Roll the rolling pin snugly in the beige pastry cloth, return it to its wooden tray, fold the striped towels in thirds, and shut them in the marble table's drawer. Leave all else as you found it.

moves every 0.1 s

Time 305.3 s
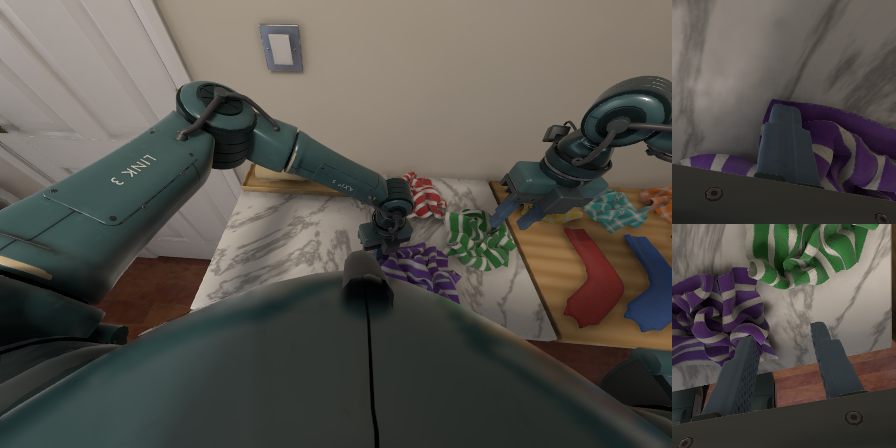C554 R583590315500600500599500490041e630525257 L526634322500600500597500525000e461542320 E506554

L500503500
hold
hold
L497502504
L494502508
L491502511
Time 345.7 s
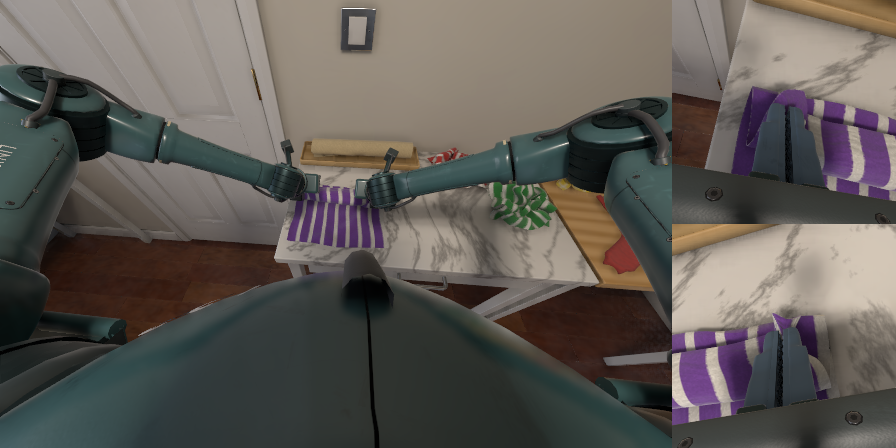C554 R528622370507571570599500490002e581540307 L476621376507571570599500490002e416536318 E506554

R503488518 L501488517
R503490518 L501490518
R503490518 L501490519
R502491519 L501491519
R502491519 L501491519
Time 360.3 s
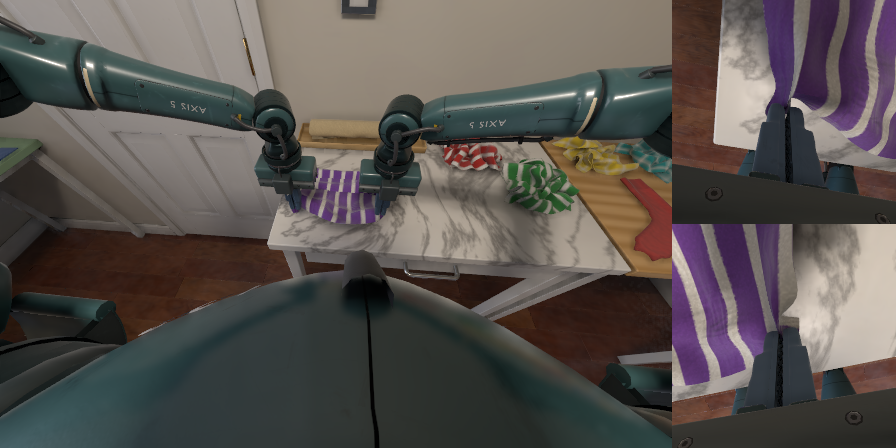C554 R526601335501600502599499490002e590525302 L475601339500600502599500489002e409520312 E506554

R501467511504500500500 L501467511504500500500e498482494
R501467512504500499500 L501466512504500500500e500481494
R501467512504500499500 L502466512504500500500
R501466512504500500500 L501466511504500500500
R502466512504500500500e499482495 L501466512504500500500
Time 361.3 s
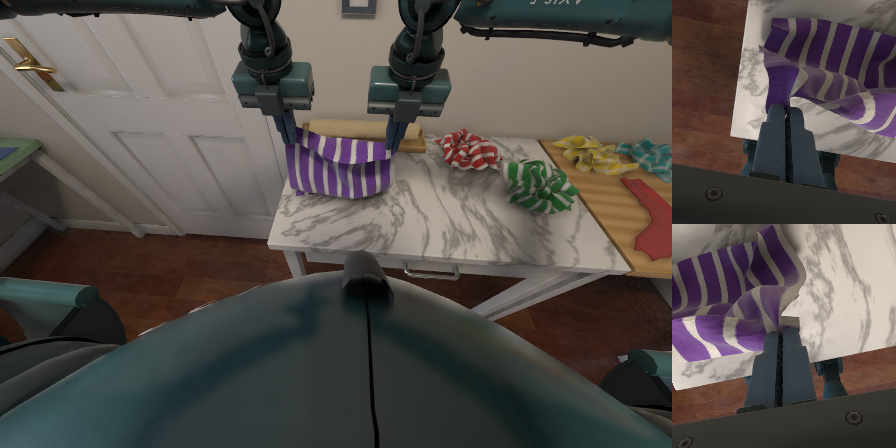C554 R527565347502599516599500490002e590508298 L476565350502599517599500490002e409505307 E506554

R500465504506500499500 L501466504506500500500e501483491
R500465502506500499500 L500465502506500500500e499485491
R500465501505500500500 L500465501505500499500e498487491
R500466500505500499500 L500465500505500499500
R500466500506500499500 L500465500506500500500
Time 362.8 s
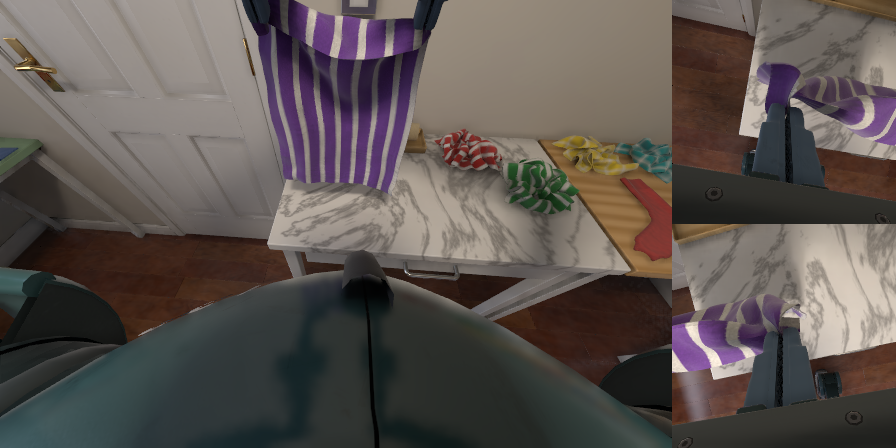C554 R526519339504592540599500490002e589488285 L475519343504591540599500490002e406487292 E506554

R498487483501500499500 L498487483502500500500
R499489484501500499500 L498490484
R498494485500500500500 L498494485500500500500
R499497487498500501500 L499497486498500500500
R499501488497500500500 L499500488497500500500
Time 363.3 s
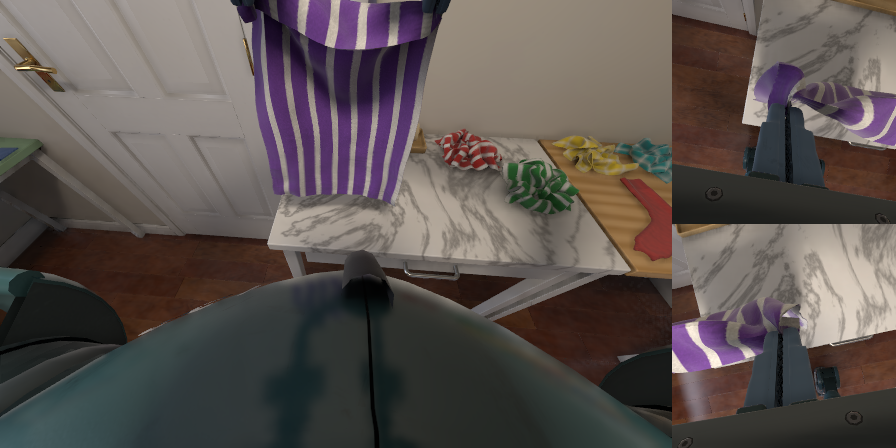C554 R525514331504591540599500490002e589485281 L475514334504591541599500490002e404485288 E506554

R499502488497500500500 L499502489496500501500
R499503488497500500500e502497496 L498503488497500501500
R499503488497500501500 L499503488497500500500
R499503488497500500500 L499503488497500500500
R499503489497500500500 L499503489497500501500
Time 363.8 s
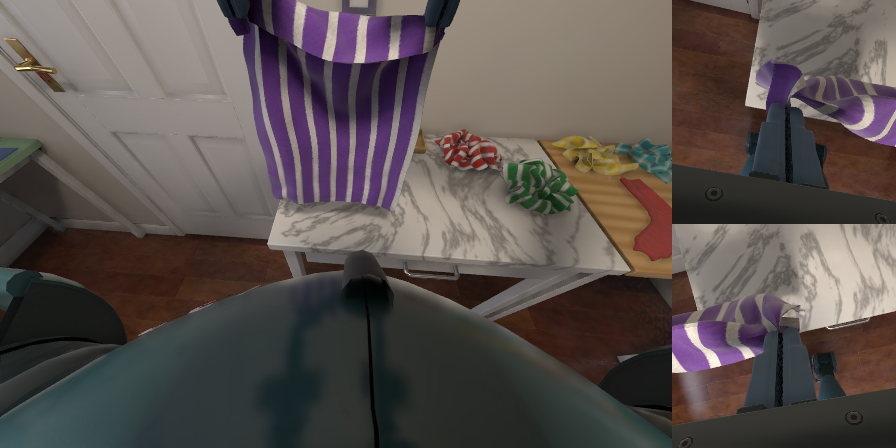C554 R525516325504593536599500490002e590484280 L474516328504593536599500490002e403486288 E506554

L499502494
hold
R500500500
L500500500
Le500498497
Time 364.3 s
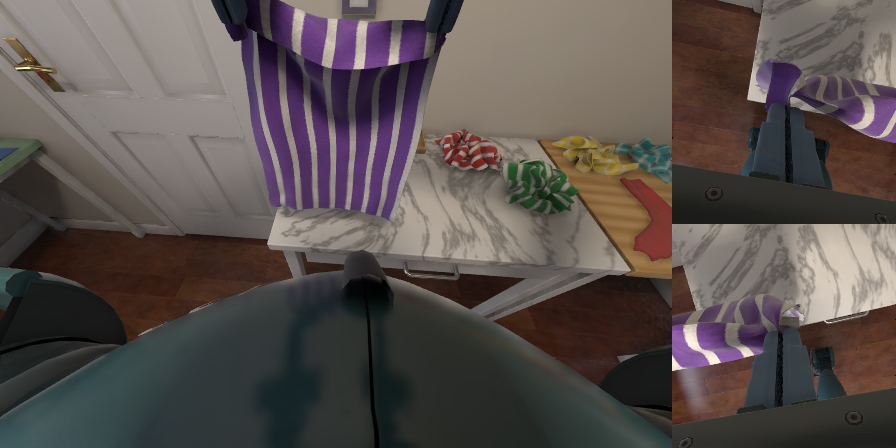C554 R525516323504594534599499489002e591484280 L474516327503594534599500490002e403485287 E506554

hold
hold
hold
R500501496497500500500 L499501496497500500500
R500501491495500501500 L497502492495500500500
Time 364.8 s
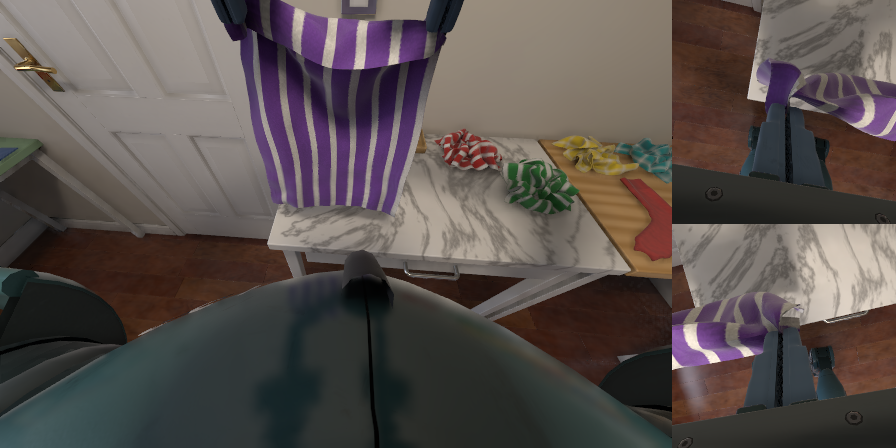C554 R525516322504594533599499490002e590484280 L474516326503594533599500490002e403485287 E506554

R501502490494500501500 L496502491494500501500
R502502490493500501500 L497502490493500501500
R502503491493500501500 L498502491493500501500
R501503493494500500500 L498503493494500501500
R500504495496500500500 L498505496496500501500
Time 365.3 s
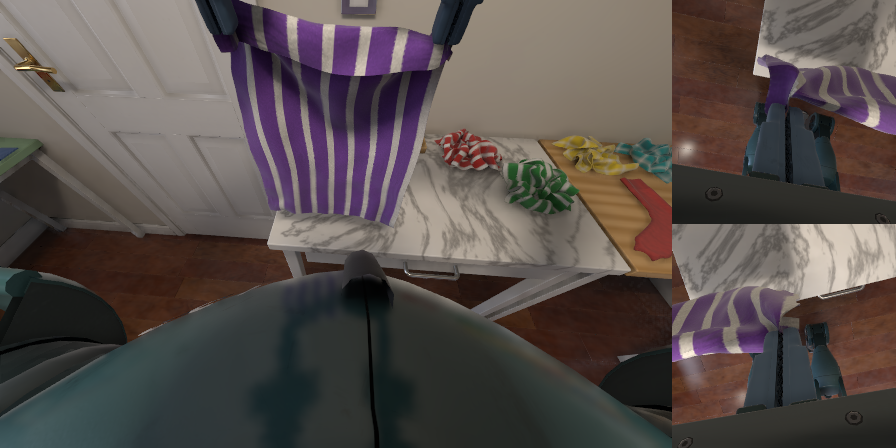C554 R525518317503598522599500490002e591485281 L472518321502598522599500490002e403486287 E506554

R500506498497500500500 L498506499498500500500
R501507500 L499507500498500500500
R501508502498500500500 L500508502
R500509503 L500509503498500500500
R500510505499500501500 L500510505
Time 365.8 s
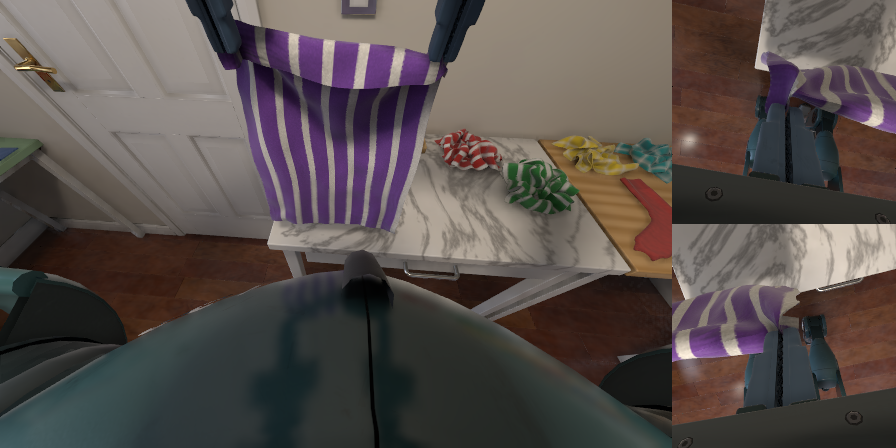C554 R525522318502598518599499490002e591487282 L472521321502598518599500490002e402487289 E506554

R501512508499500500500 L501512508e501502503
R502514511 L502514511
R501516513500500500500e501505505 L502516513
R501517514e501506505 L501517514
R502518514e501508506 L501518514
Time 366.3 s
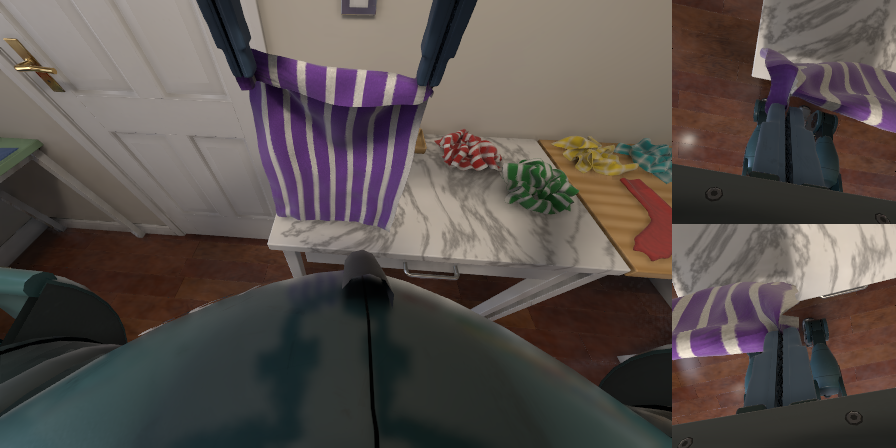C554 R526529323502599517599499490002e592491285 L472529327502598518599500490002e403490292 E506554

R501518515e501509507 L502518515
R501517516e500508507 L502517516
R501517517e499509507 L502517517
R502518518501500500500e499510507 L502518518
R502519520e499510508 L502518520501500500500
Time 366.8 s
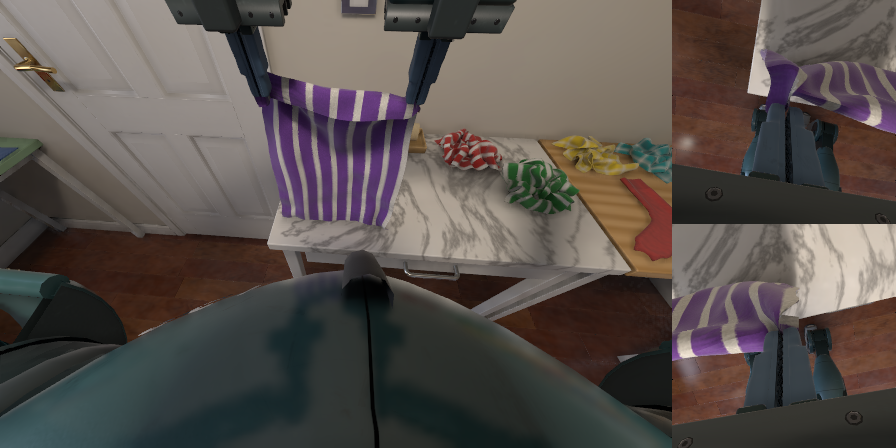C554 R527539332502598517599499490002e592495289 L473539336502598518599500490002e404493296 E506554

R502518522501500500500e498509508 L503519522
R502519523502500500500 L503519523502500500500
R502519523 L502519524
R502519523 L502519523
R502518524501500500500 L503519523501500499500
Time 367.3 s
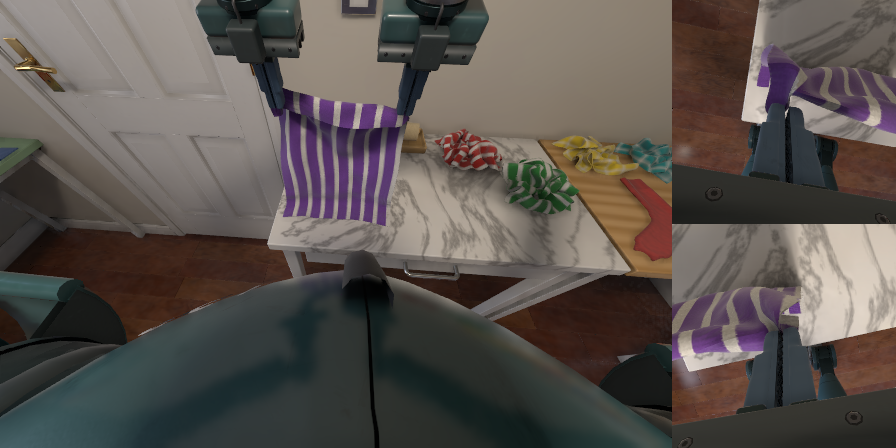C554 R528549344503598519599499490002e590501294 L474549348502598519599501489002e408498302 E506554

R502519524502500500500 L503518524502500499500
R502519523 L503518524
R502519523502500500500 L503519523502500500500
R502519524 L503520523e510507509
R502519524502500500500 L502519523
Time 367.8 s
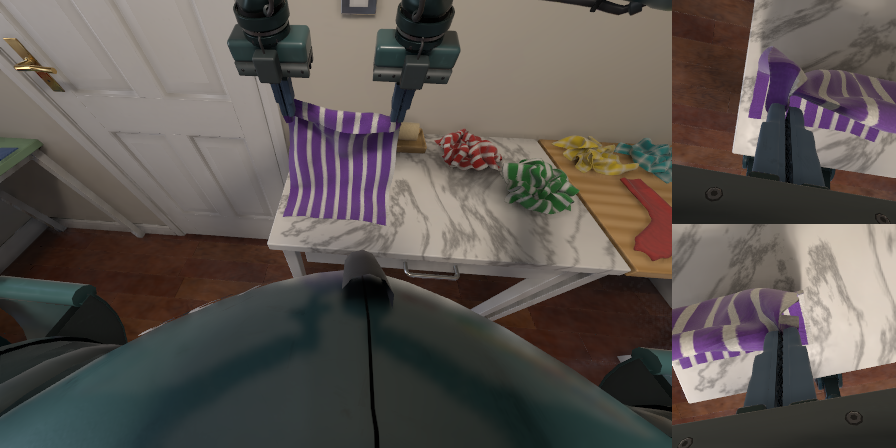C554 R529559356503598521599499490002e587507299 L476559360502598522599500490002e412503308 E506554

R502518523 L502518523501500500500
R502518523 L502519523502500500500
R502518523502500500500 L503519523502500500500
R502518522 L503518522
R502517520 L503517520501500500500
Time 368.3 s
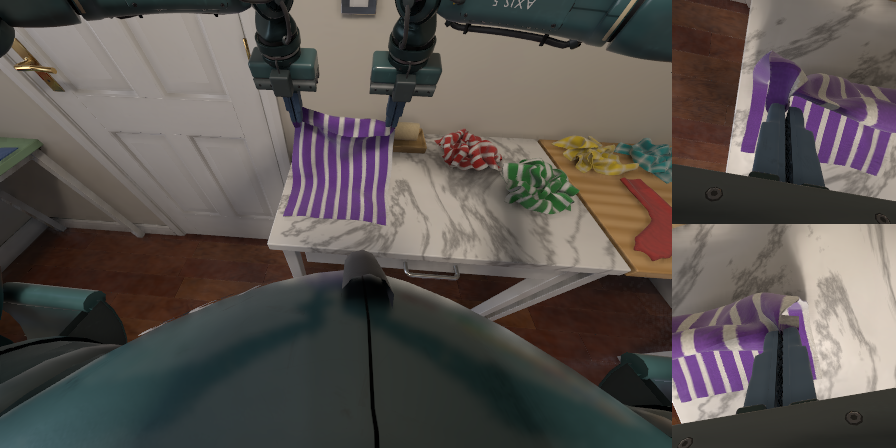C554 R531569369503597523599499489002e582514303 L477569372502597523599500489002e418509313 E506554

R502516519501500500500 L502516519502500499500
R501515518 L501515518
R501515517502500500500 L501514517
R502514517 L502514516501500500500
R502514516 L503515516
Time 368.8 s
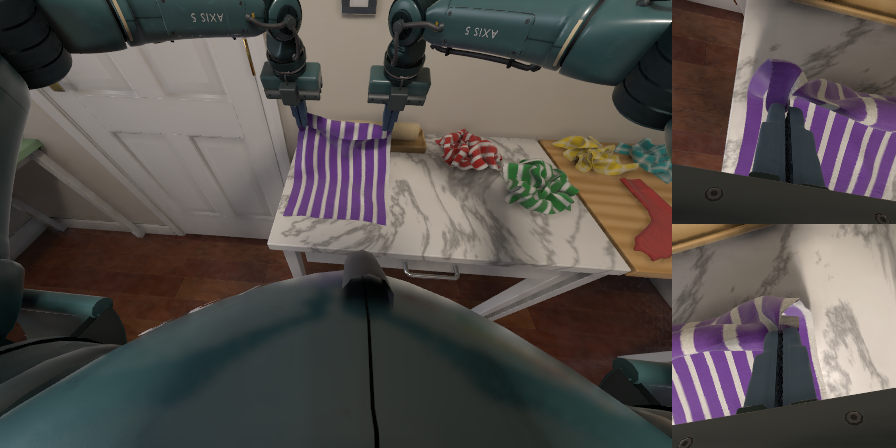C554 R532577377503597525599499489002e577520306 L478576381503597525599500489002e423515316 E506554

R502514517 L502515517
R501515517501500500500 L502515517501500500500
R501514517 L501514516
R501514516502499500500 L502514516502500500500
R501514517 L502515517
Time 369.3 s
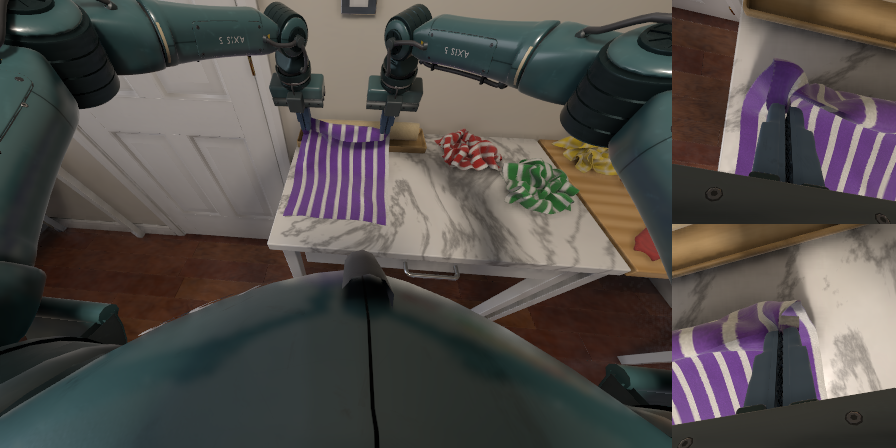C554 R533585387503596526599499490002e571526309 L479585391503596527599500489002e429521320 E506554

R502514516501500500500 L502514515
R501509510 L501508510
hold
hold
hold
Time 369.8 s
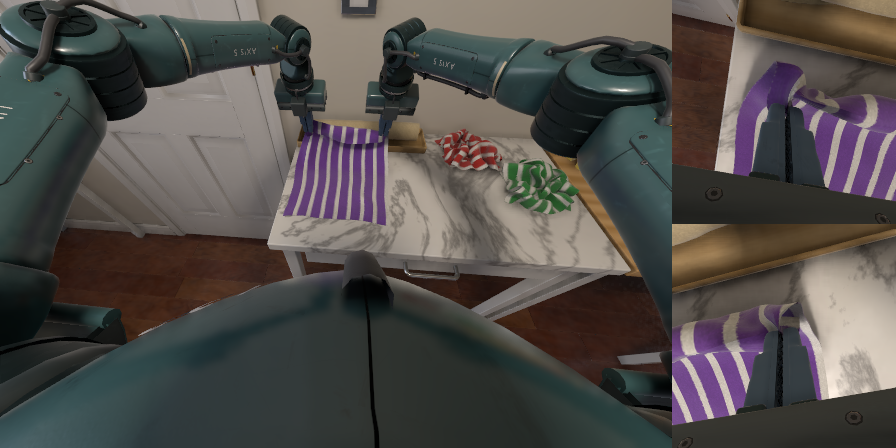C554 R533589391503596527599499490002e566530310 L480589395503596527599500489002e433525321 E506554

hold
hold
hold
R499503494498500500500 L499504494498500500500
R499507488496500501500 L499507487496500501500
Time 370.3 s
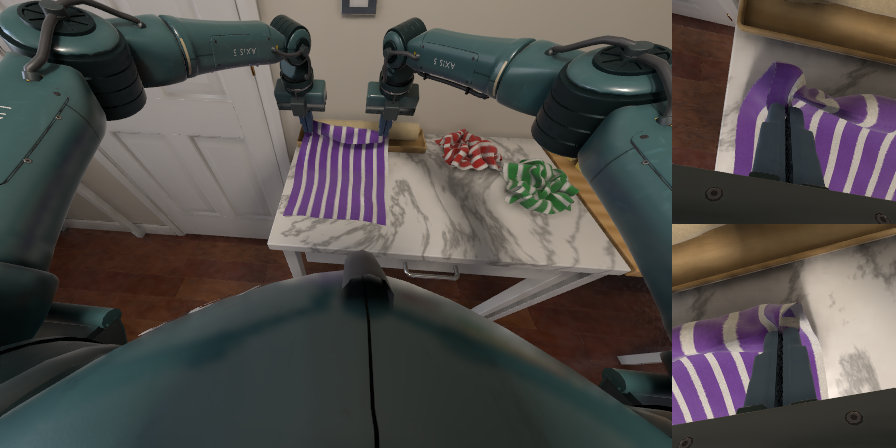C554 R533589390503596526599499490002e567530310 L479589394503596527599500489002e432525321 E506554

R498509484495500501500 L498509484495500501500
R499509483495500501500 L498508484495500501500
R499509483495500500500 L498509484495500500500e494499499
R498510484495500500500 L498510484495500500500e495498499
R498511483494500500500 L498510483495500501500
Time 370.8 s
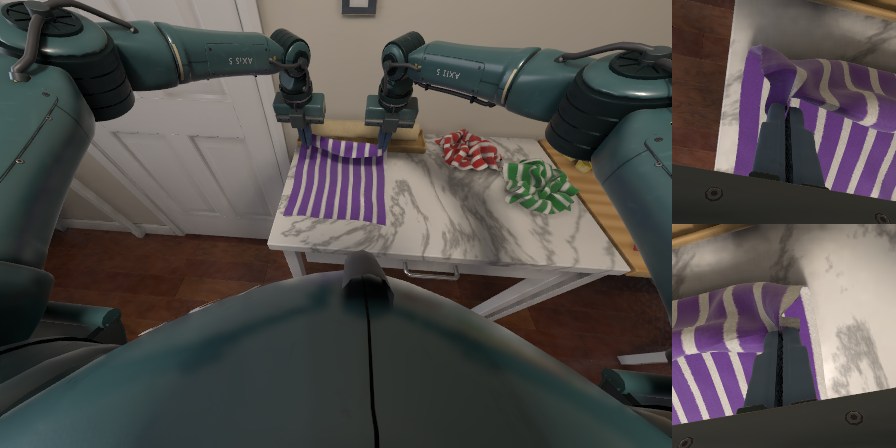C554 R532594382502598518599499490002e571531309 L479594386502598518599500489002e429525320 E506554

R498512482494500501500e505499499 L498512482494500501500
R499512482494500501500e506501499 L498513482493500501500
R498511482493500501500 L498513482493500501500
R498513483493500501500 L499513483494500501500
R499513485494500501500 L499513485494500501500
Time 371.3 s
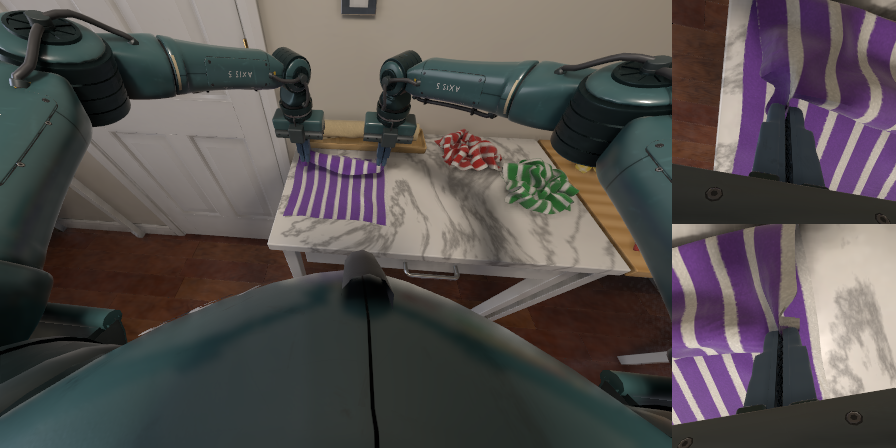C554 R531601372501600506599500490002e574532309 L478601376500600507599500490002e427527320 E506554

R499513488495500500500 L499513489495500500500
R499513492497500500500 L499513492497500500500
R499513496498500500500 L499513495498500500500
R500513498498500500500 L499512498498500500500
R500511500 L500511500
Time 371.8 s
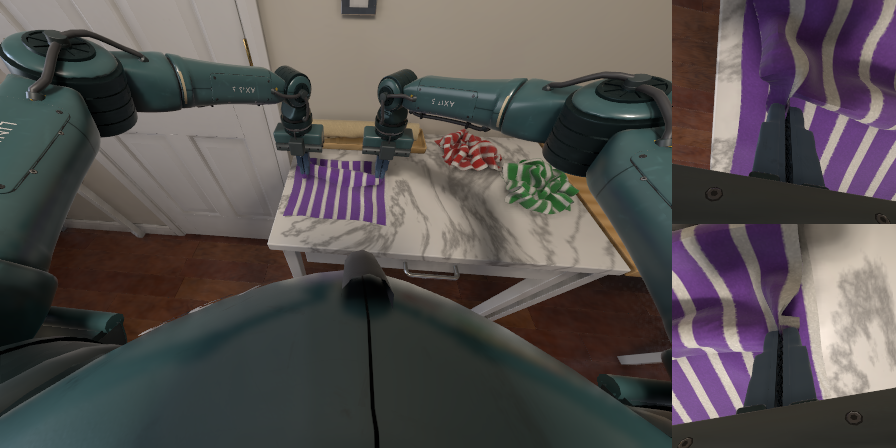C554 R531607369500600501599500490002e573536309 L477607372500600501599500490002e427531320 E506554

R500510501 L501510501
R500509503 L501510502
R500509503 L500509503
R500509504 L500509504
R500508503 L500508503
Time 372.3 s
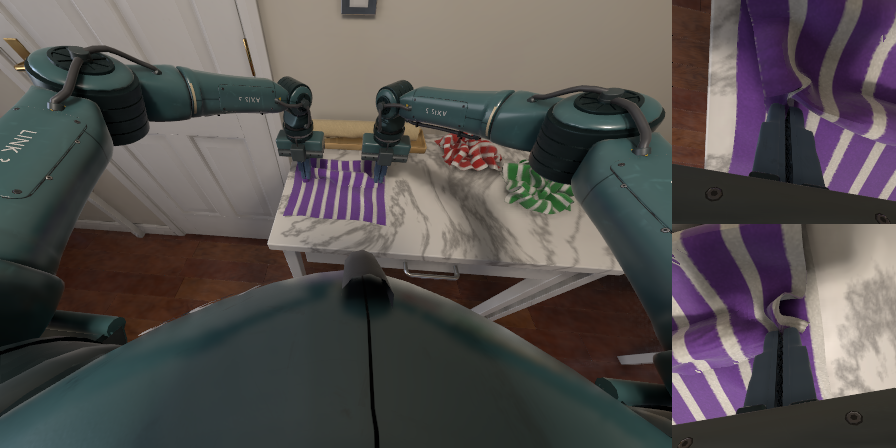C554 R531613370501600500599499490002e571540309 L477613374500600500599500489002e429534321 E506554

R500505502 L501505502
hold
hold
hold
hold
R501500498 L499500499
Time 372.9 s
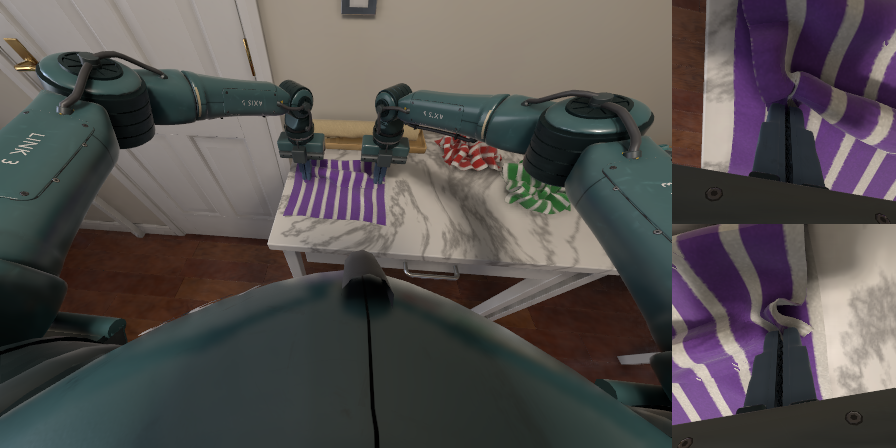C554 R531614370501600500599499490002e570540310 L477614374500600500599500489002e430535321 E506554

R501501497 L498501497
R501501496 L498501496
R501501496500500500510 L498501497500500500510
R502501497500500500507 L498501498500500500507
R503501499500500500510 L497500499500500501510
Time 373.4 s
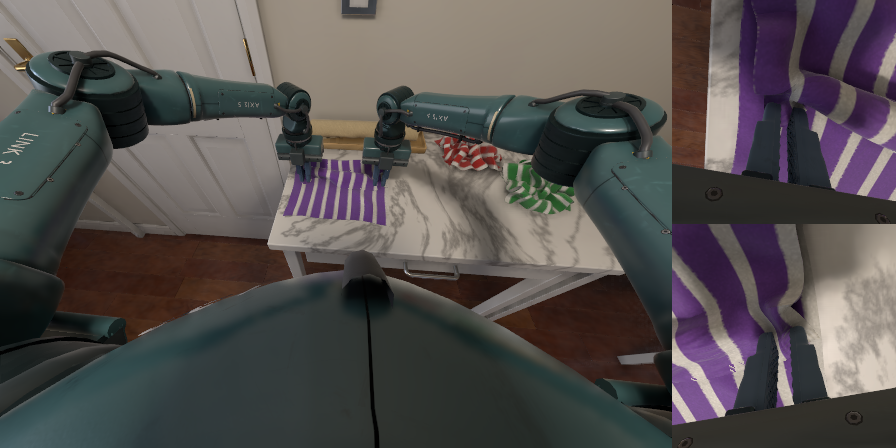C554 R532614368501600500599499490008e573540309 L476614372500600500599500490008e428535321 E506554

R503500499 L497500500
R503500499500500500512 L497500500500500500508
R503500499 L497500499
R503500499500500500506 L496500499500500500507
R503500499 L496500500
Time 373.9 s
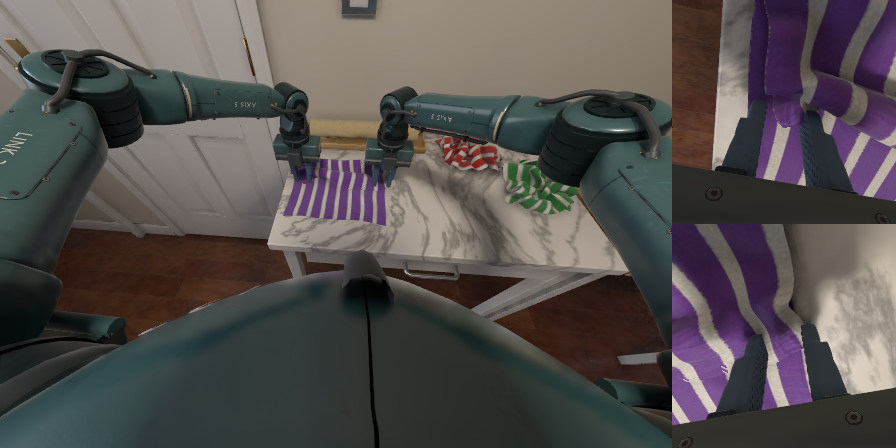C554 R533614368501600500599499490028e575540309 L475614372500600500599500490028e427534320 E506554

R503500499500500500506 L497500500500500500506
R503500499 L497500500
R503499499 L497499500
R503494499 L498494499
R502488499 L498488498
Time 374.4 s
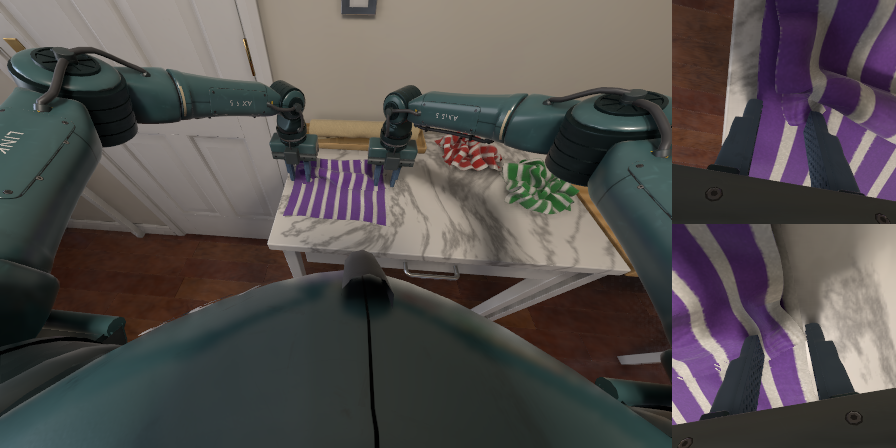C554 R535613367501600500599499490034e576539308 L473613372500600501599500489034e425534320 E506554

R501485498 L499485498
R500485498499500500503 L499486499500500500503
R500486498 L499486499
R501487499 L499487498
R501491499 L499491499
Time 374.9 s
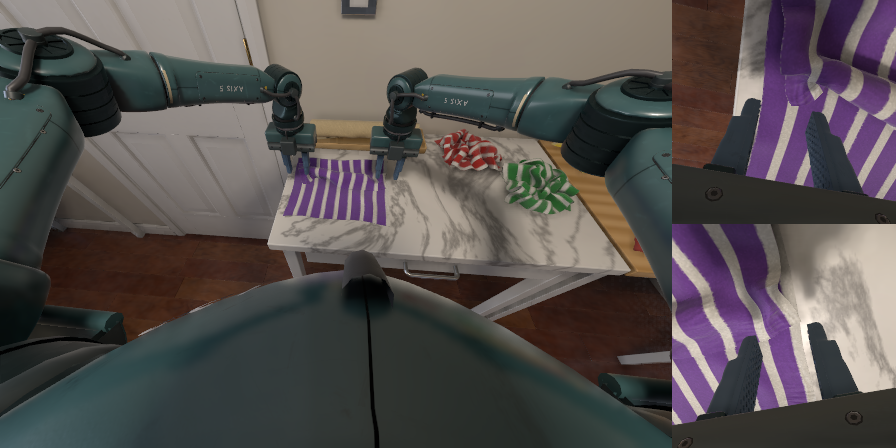C554 R535605367501600499599499490037e578535308 L473605371500600501599500489037e423529319 E506554

hold
L500500500
hold
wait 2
R499500496500507500500 L500499496499492500500
R499498491500514500500 L499498491499485500500
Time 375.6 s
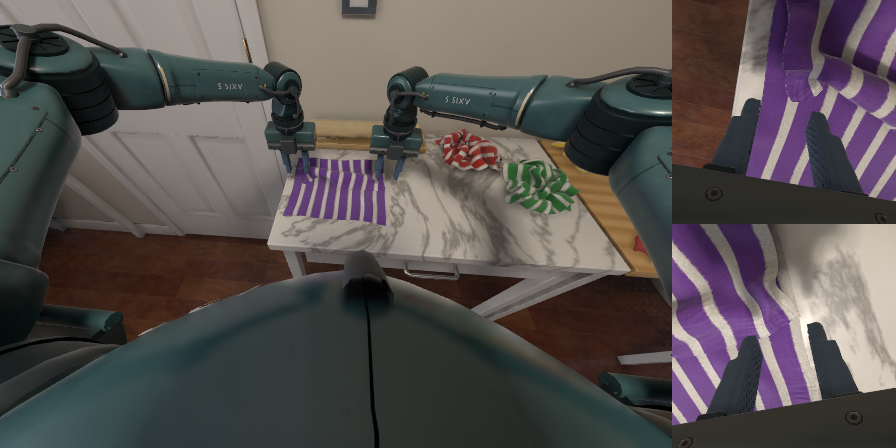C554 R535605365500600499599499483037e579534308 L473605370500600500600500497037e422529319 E506554

R499497489500518500500 L498498489500482500500
R499497488500518500500 L499498489500482500500e494491497
R499498489500518500500 L499497489500483500500
R499498489500518500500 L499497489500483500500
R499498489500518500500e505492498 L499497489500482500500
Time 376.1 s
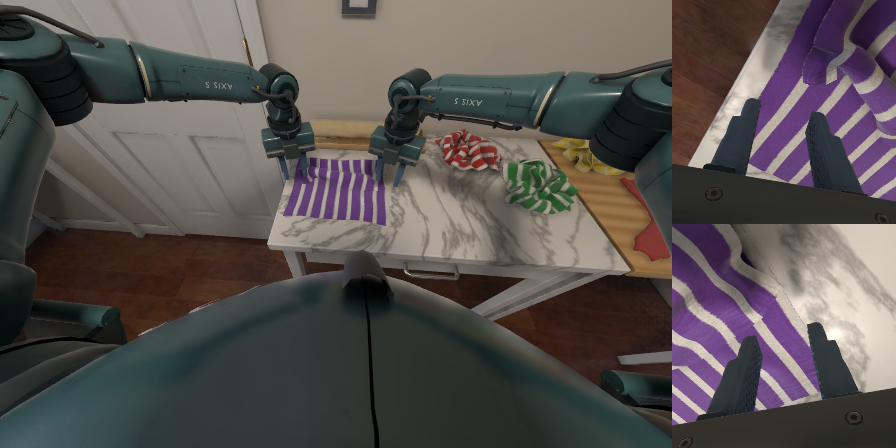C554 R534604359500600500588500452037e583532306 L472603364500600501596500529037e419525317 E506554

R498497489500517500500 L499498489499482500500
R498497489499517500500 L499498489499482500500
R499497489499518500500 L499497489500482500500
R499498489500518500500 L499497489500483500500
R498498489500518500500 L499497489499483500500
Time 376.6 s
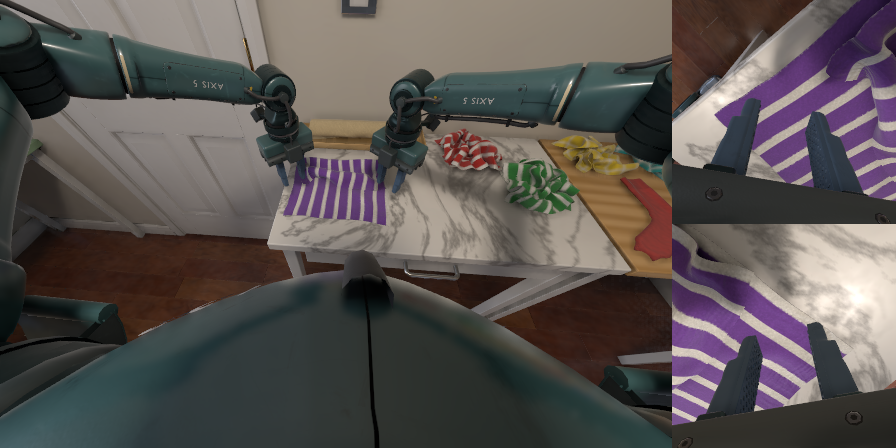C554 R533602354500600500568500426037e586528305 L471602358500600500581500558037e415522316 E506554

R498498488499518500500 L499498489499482500500
R499497489499518500497 L499498489500482500497
R499497489500517500497 L499498489500482500500e496490496
R499498489500517500500 L499497489500483500500e496490496
R499498489500518500500 L499497489500483500500
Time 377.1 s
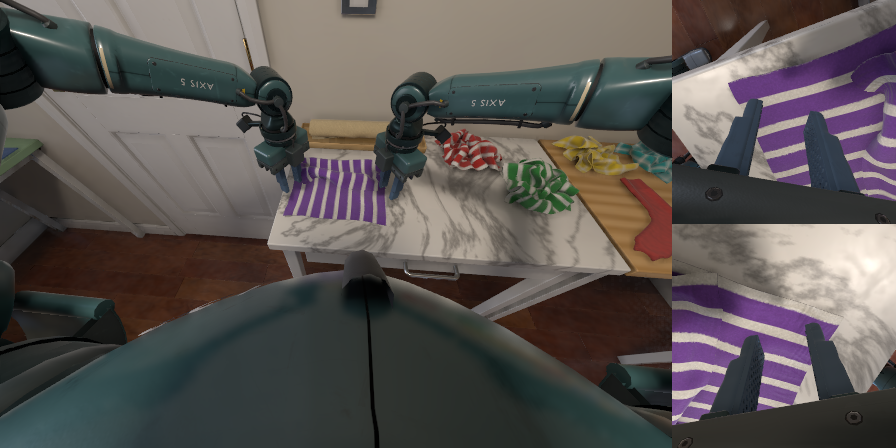C554 R532601348500600500541500409034e589526303 L471601352500600500558500581034e413518314 E506554

R498498489500518499500 L498498489499482500500
R498497489500518499500 L499497489499482500500
R498497489499518500500 L499497489500482500500
R499498489499518500500 L499498489500482500500
R499498489500517500500 L499498489500483500500
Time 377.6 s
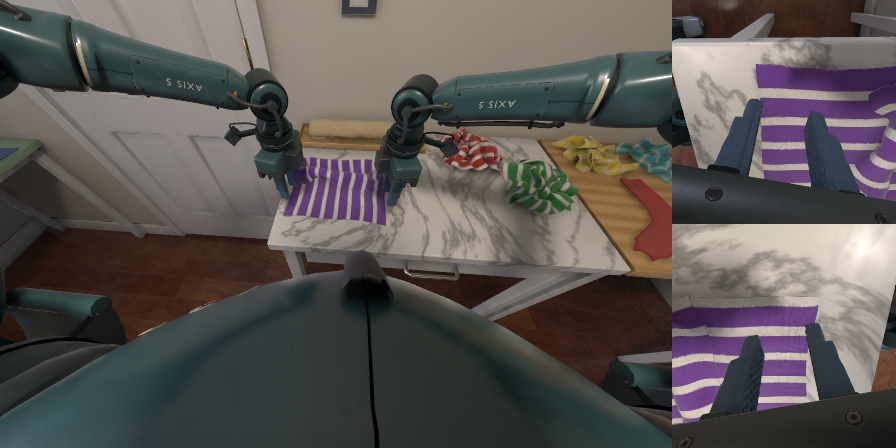C554 R531600342500600500509500400034e591524302 L470599347500600500529500596034e410516312 E506554

R499497489500517500500 L499498489499483500500
R499497489500516500500 L499498489499484500500
R499499493500511500500 L499498493500489500500
hold
hold
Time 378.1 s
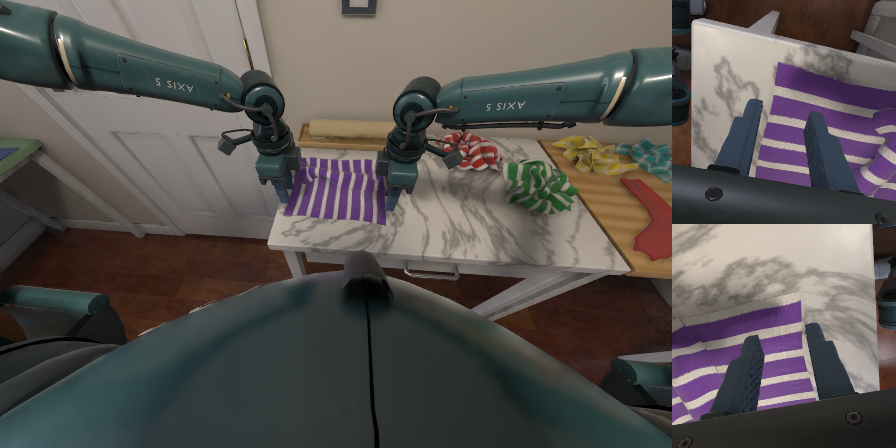C554 R531599339500600500489500401034e592522301 L470599343500600500510500600034e409514311 E506554

hold
hold
R499508502 L501509503500500500497
R498517504499500500496 L501518506500500500496
R498522505 L501522508499501500500
R499521505 L501521508e508508506
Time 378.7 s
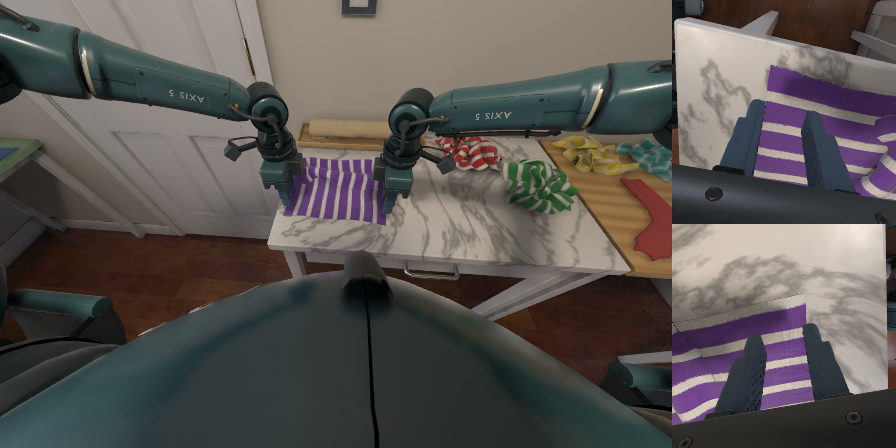C554 R530605340500600499490499401030e591525302 L470604345500600499510501599030e411518313 E506554

R499518503 L501519505
R499516501 L500517501
R500516501e496503502 L499516500
R500515500e497505502 L500515500
R500511500e497505502 L500511500
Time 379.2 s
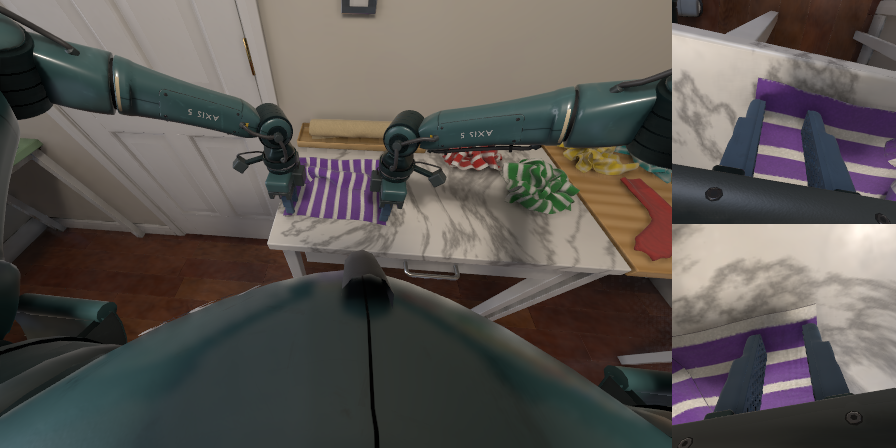C554 R530613341500600499490499401030e588529304 L470614346500600499511501599030e413522315 E506554

R500507500e499505501 L500507500
R500505500 L500505500
R500504500 L501503500
L500503500
L500503500
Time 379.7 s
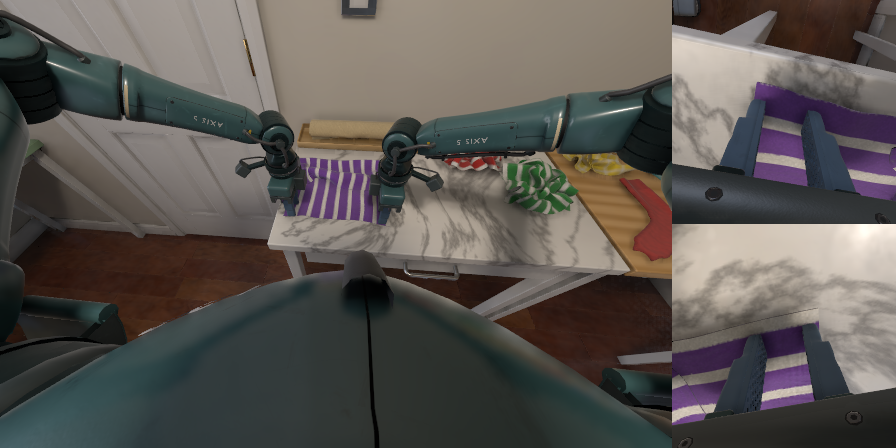C554 R530616341500600500490500401030e588531304 L470616347500600500511500599030e414523316 E506554

hold
hold
R500503501500500500496 L500503501500500500496
R500503502 L500503502
R500503502499500500496 L500503502499500500496
R501503502 L500503503
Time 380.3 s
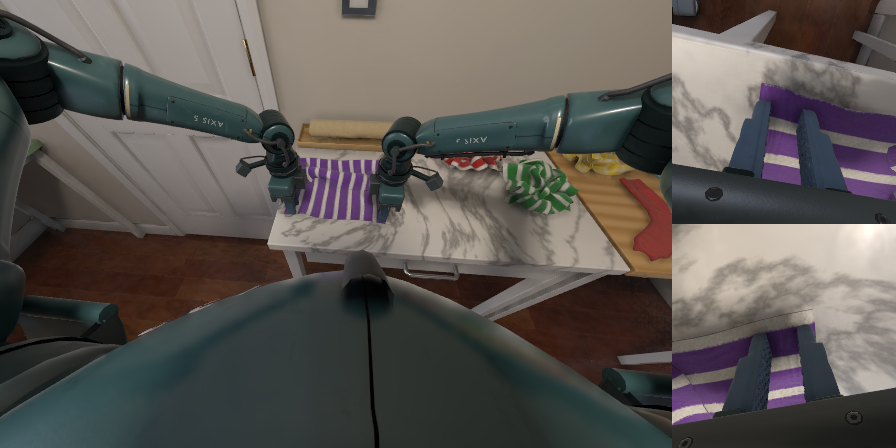C554 R530616342500600500490500401022e588531304 L470616347500600500511500599022e414523316 E506554

R501503502499500500497 L500503503500500500496
R501503503500500500494 L500503503
L500503502500500500496
R501502502499500500495 L500503502
R501502503 L500503502499500500496
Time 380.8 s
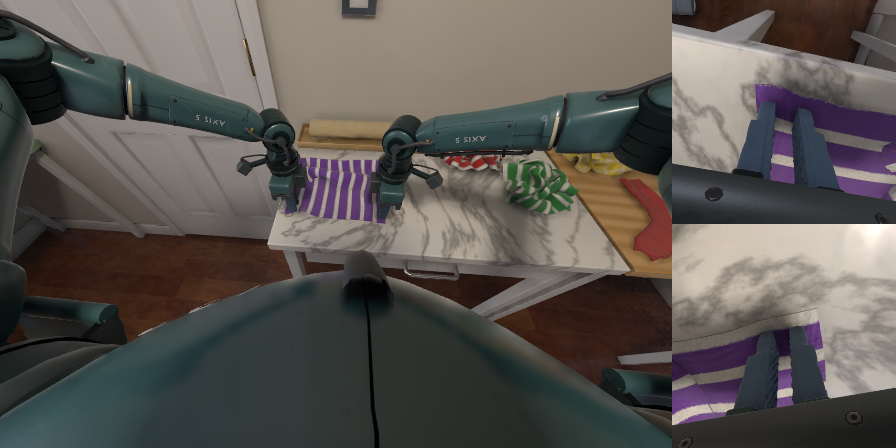C554 R530616343500600500489500401011e588531305 L471616349500600500511500599012e415523316 E506554

L500503503
R500502501
R500502501 L499503501500500500500
L499503500
R500502501500500500497 L499503500500500500497
L499503500500500500504
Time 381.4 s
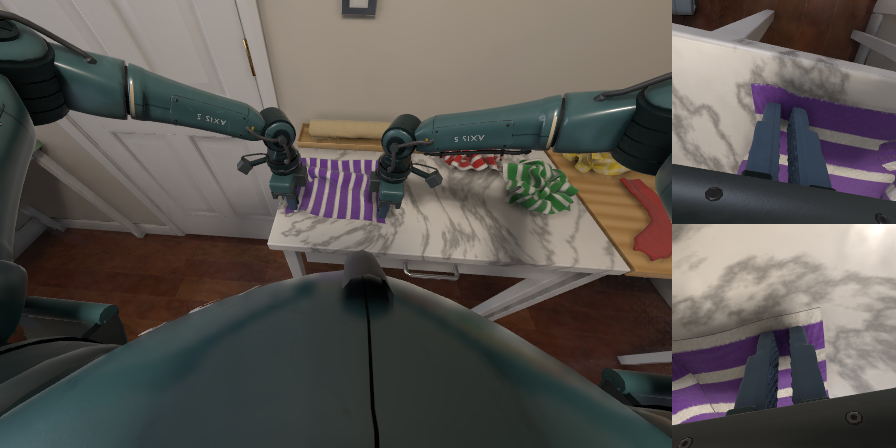C554 R530616343500600500490500401009e587532305 L471616349500600500511500599008e415524316 E506554

R500502500500500500497 L499503500500500500504
L499503499499500500504
R501502499500500500497 L499503499499500500504
L499503500500500500490
hold
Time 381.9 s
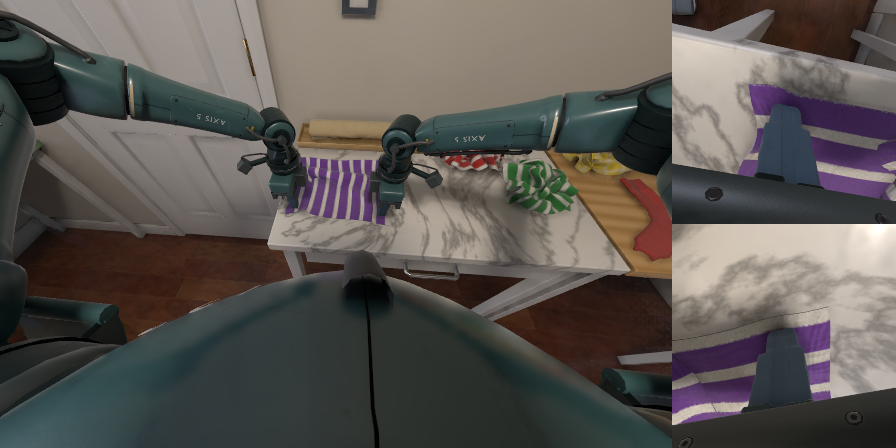C554 R530616343500600500490500401000e587531305 L471616349500600500511500599000e415524316 E506554

hold
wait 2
R501497500 L499497499
R501492500499500500516 L499493499499500500516
R500492500 L500493500
R499496500500500500531 L500496501500500500532
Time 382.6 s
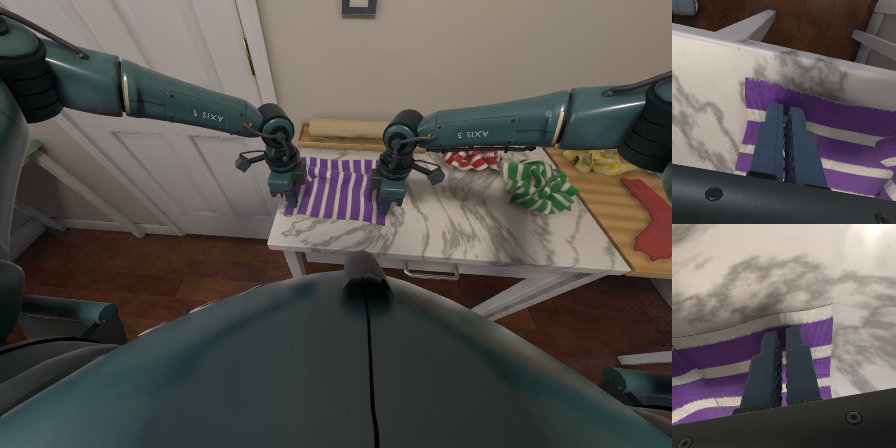C554 R531613343500600499490499401010e588530304 L470614349500600499511501599008e414523315 E506554

L501498501
R499499501500500500529 L501499501500500500531
L501499501
R499499500
hold
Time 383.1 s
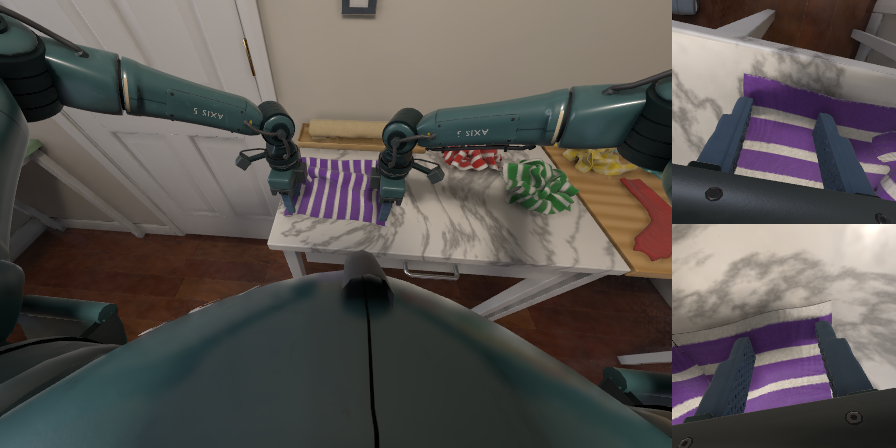C554 R530613343500600499490499401048e588530304 L471613349500600499511501599048e414523315 E506554

hold
hold
R500503499 L501502501
R500505499 L501504502
R500506499 L501505502
R500506499 L500505501
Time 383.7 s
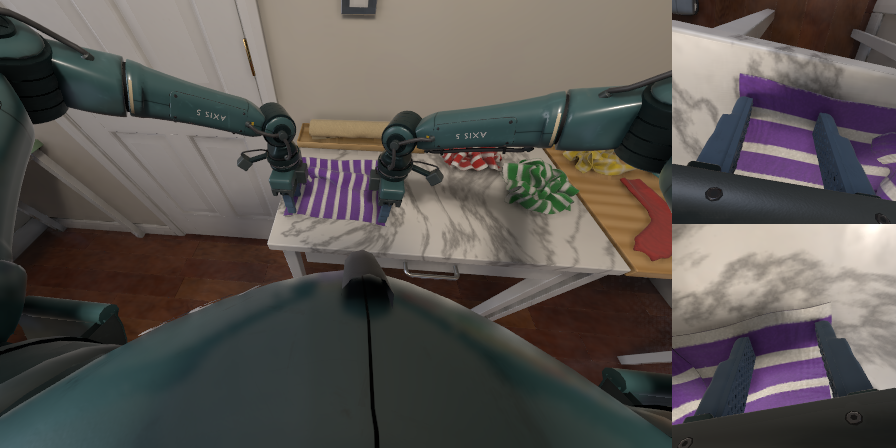C554 R530614343500600499490499401048e587531304 L471614350500600499511501599048e415523316 E506554

R500506498 L500505501
R500505498 L500505502
R500504499 L501504501
hold
L500502500
